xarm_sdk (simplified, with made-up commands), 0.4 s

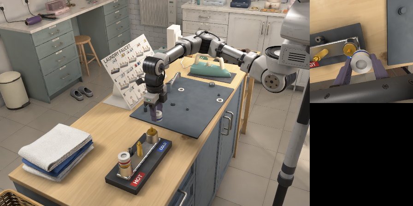R 634 298 162, -1 -1 -100, 6 -100 1, 42. Base. Camera 106 1108 838, 46 -70 -54, -85 -52 -5
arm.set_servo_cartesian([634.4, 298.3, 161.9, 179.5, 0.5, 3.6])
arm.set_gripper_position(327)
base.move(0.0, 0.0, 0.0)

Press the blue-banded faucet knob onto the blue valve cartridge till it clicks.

arm.set_servo_cartesian([643.0, 331.4, 146.9, 179.7, 0.2, 3.6])
arm.set_gripper_position(251)
base.move(-0.1, 0.0, 0.0)
